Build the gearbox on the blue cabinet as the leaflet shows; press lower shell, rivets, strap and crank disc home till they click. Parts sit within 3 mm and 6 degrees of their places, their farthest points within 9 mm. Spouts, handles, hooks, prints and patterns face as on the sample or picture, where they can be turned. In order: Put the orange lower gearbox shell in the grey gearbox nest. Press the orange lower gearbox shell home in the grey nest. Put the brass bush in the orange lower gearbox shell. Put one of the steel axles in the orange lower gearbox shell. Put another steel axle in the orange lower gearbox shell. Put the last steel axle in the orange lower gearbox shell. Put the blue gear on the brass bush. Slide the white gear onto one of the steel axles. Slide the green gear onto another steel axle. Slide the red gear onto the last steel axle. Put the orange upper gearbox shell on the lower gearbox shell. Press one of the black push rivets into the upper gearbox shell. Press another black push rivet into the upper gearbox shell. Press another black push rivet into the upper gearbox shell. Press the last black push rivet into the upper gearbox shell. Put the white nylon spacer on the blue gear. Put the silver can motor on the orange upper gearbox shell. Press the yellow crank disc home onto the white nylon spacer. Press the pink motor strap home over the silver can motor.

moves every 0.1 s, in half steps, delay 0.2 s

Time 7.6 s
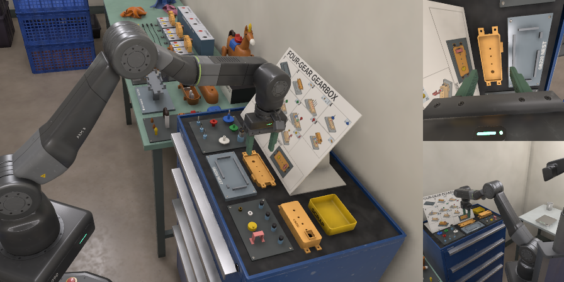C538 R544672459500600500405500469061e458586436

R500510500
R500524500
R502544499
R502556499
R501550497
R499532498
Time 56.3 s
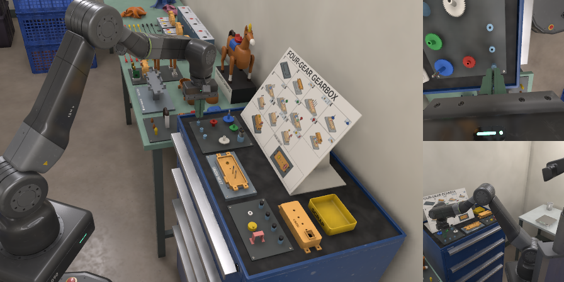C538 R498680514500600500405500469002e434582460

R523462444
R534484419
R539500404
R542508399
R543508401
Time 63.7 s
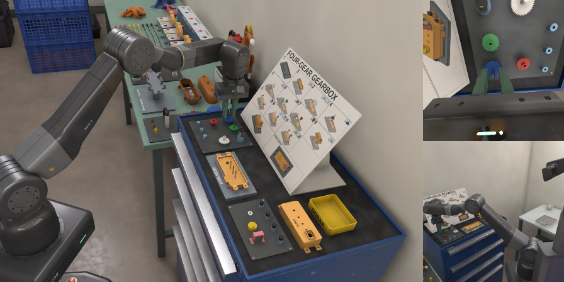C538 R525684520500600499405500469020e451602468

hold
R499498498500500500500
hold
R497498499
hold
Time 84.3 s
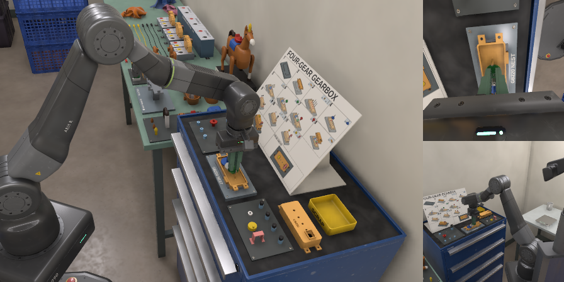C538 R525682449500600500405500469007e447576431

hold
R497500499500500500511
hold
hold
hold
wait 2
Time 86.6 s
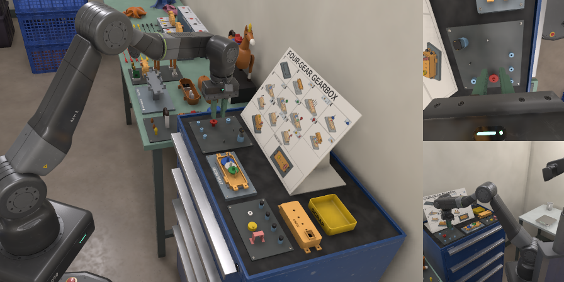C538 R513673505500600499405500469021e441582454

R494532521
R496524508
R497514499
R497506499
hold
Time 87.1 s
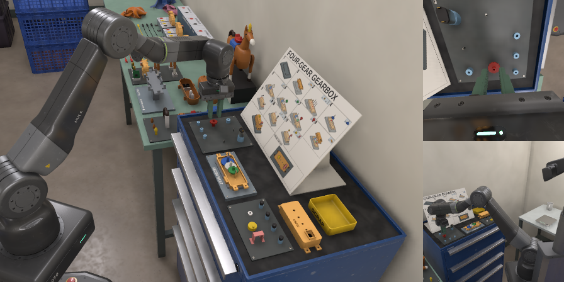C538 R511681514500600499405500469021e442588462

hold
hold
R499508496
R497516497
R497516497
R497510499
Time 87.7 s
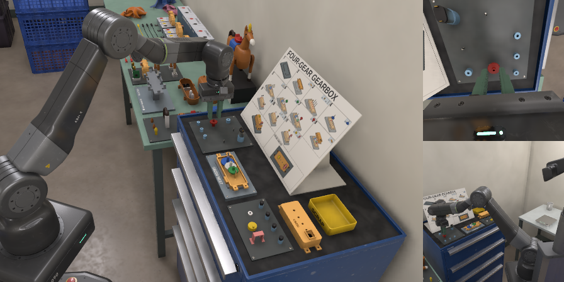C538 R511682514500600500405500469021e442588462

R499504498
hold
R499498498500500500479
R497498499
hold
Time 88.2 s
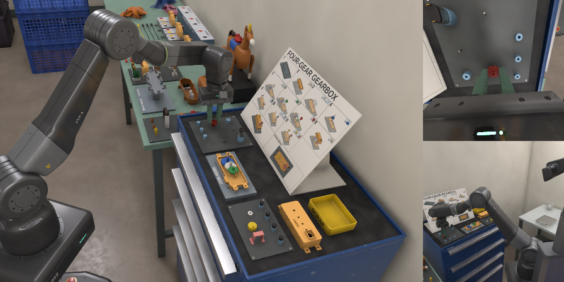C538 R511685513500600500405500469021e443589463

hold
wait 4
R499490498
R499478498
R499458496
R501442489
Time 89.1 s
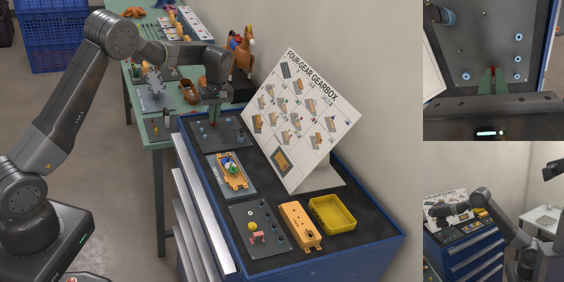C538 R511684513500600499405500469007e442589462

R505442465
R511450437
R518468416
R521484406
R522494402
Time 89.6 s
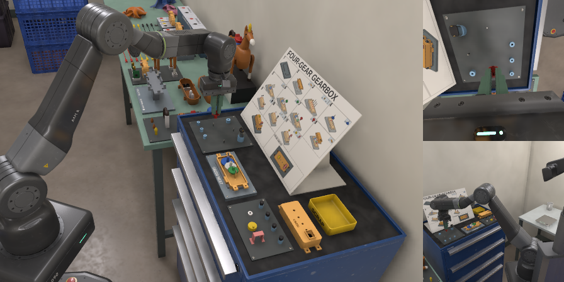C538 R513671506500600500405500469007e440583456

R522494402
R520494403500500500500
R520494403
R520496403
R522494402
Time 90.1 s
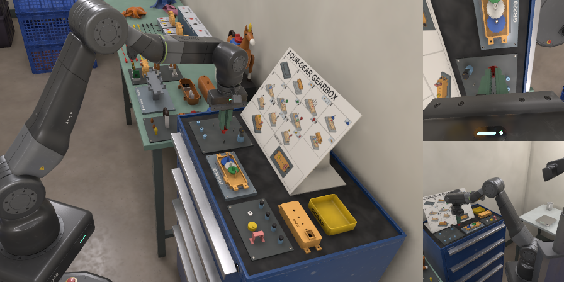C538 R519669480500600500405500469007e441576442

R521494404
R519496407
R516502421
R511510439
R505516465
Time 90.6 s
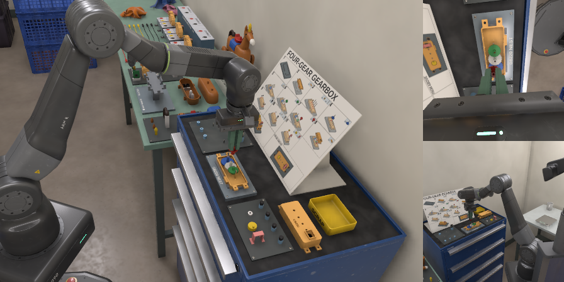C538 R525668454500600500405500469007e443572431

R501518483
R498512494
R497506497
hold
hold
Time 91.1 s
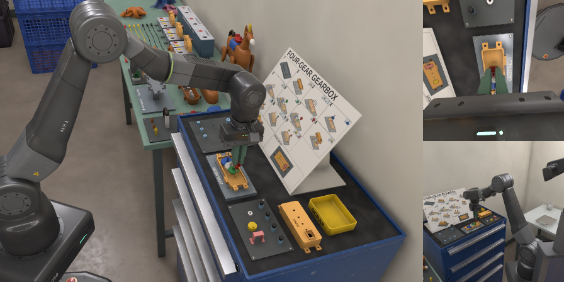C538 R527672445500600500405500469007e445573428

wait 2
R497500499
R497504499
R497508499
R499508498
R499508496
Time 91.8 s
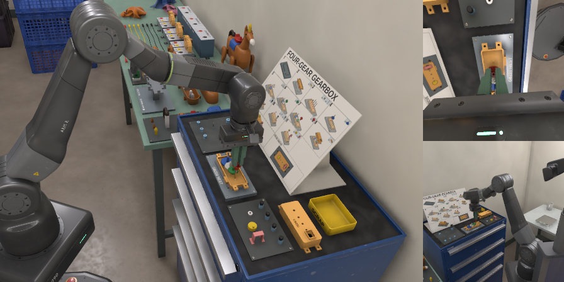C538 R527673445500600500405500469007e445573428

R497508497
R497510499
R497510499
R497510499
R497510499
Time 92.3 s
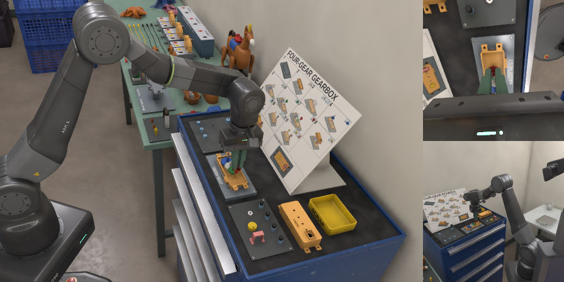C538 R527676444500600500405500469007e446574428

R497510499
R496508499
R496508499
R497508499
R497508499
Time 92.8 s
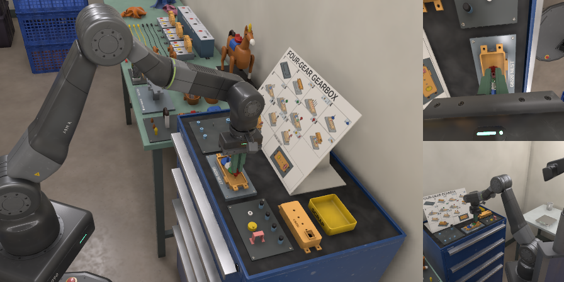C538 R527679444500600500405500469007e448575428

R497506499
R497504499
hold
hold
R497500499500500500511
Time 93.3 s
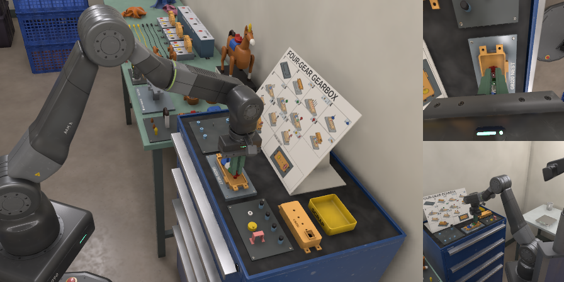C538 R527681445500600500405500469007e448575429

hold
hold
hold
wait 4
R501482496
R508468491
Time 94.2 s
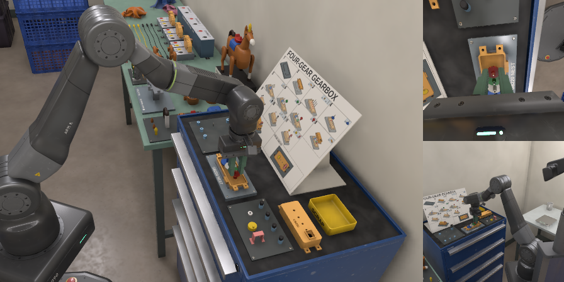C538 R527682445500600500405500469018e449576429

R528466471
R550476449500500500540
R568490433500500500540
R576500426500500500540
R578502423500500500540
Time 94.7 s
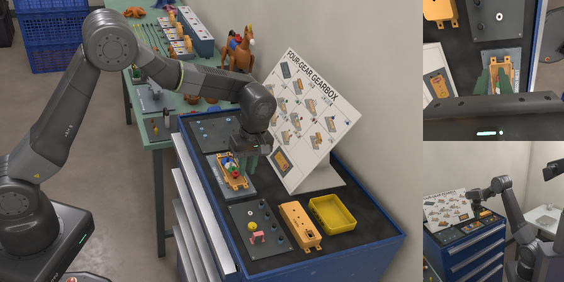C538 R535675437500600500405500469018e451576426

R576502424499500498540
R576502426499500498540
R574502426499500498531
R566506433
R554510446
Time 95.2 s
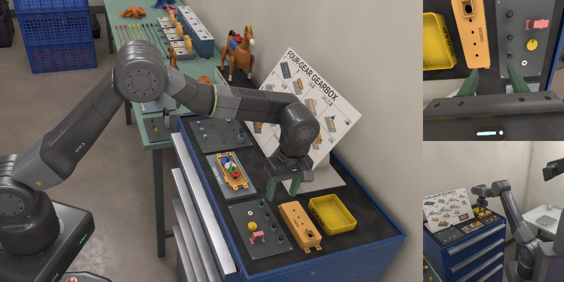C538 R557676416500600500405500469067e467589418

R533516466
R515522482
R504516494
R499506498
hold
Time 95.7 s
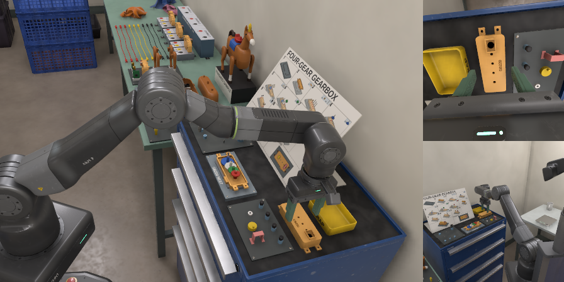C538 R568681406500600500405500469068e477601413

hold
hold
R497508499
R497520499
R498526501
R498524501
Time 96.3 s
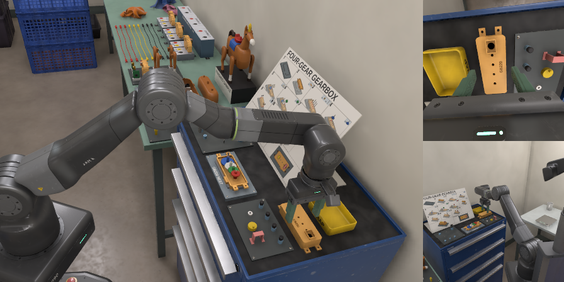C538 R568682406501600500405500469068e478601413

R497518499
R497512499
hold
hold
R497498499500500500460
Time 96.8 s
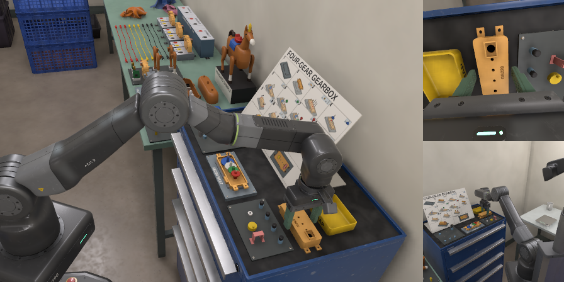C538 R568688406501600500405500469068e479603413

R497498499500500500460
R497498499500500500460
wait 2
R497498499502500499490
R497498499502500499490
R497498497500500500490
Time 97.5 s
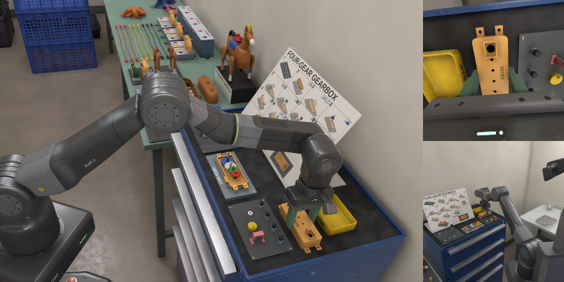C538 R568689406500600499405500469053e479603413

hold
R497498499
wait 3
R497484499
R496466501
R487442511
R476426523
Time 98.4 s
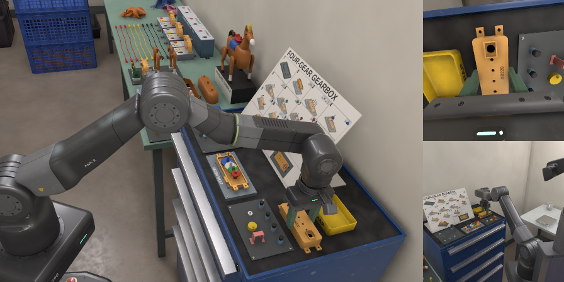C538 R568688406500600500405500469053e479603413

R458430539
R443444555
R433462565
R431478570
R429490572
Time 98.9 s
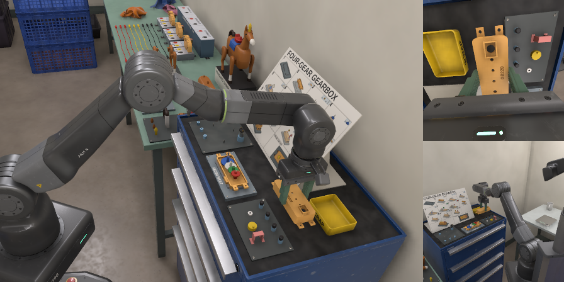C538 R560672415501600500405501469053e469591417

R428494573
R427496571
R427498571
R429500570
R432504567
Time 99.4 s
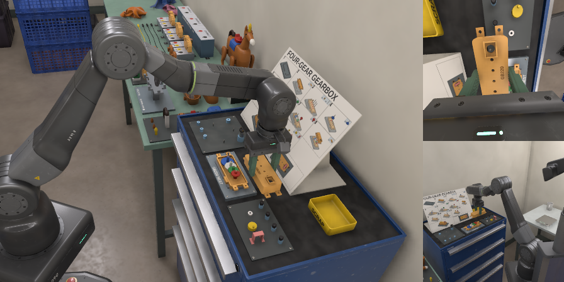C538 R541669435501600500405500469053e454578424

R445518555
R460530539
R479532520
R489526506
R496514499
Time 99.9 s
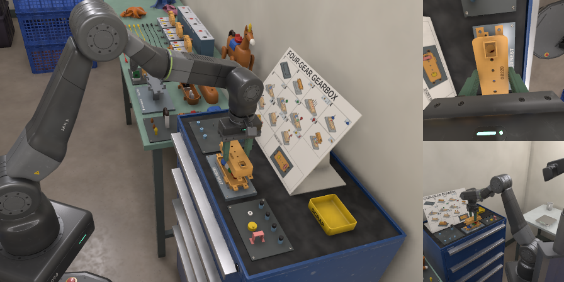C538 R525673451501600500405500469053e444573430

R497506499
hold
hold
hold
R497500499
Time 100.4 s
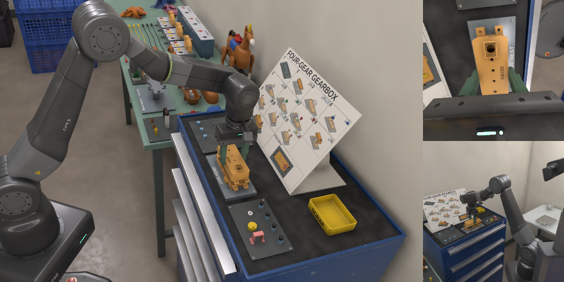C538 R525677452500600500405500469053e445574431

R497502499
R497504499
R497506499
R497508499
R497508499
R497508499
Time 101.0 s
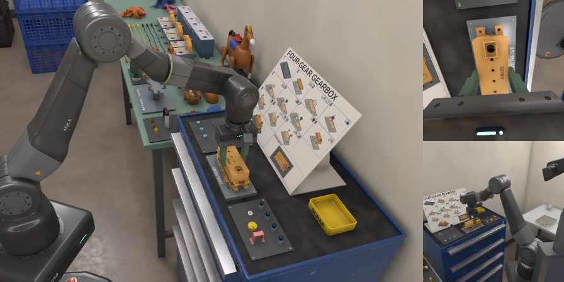C538 R525679452500600500405500469053e446575432

R497508499
R497508499
R497508499
R497506499
hold
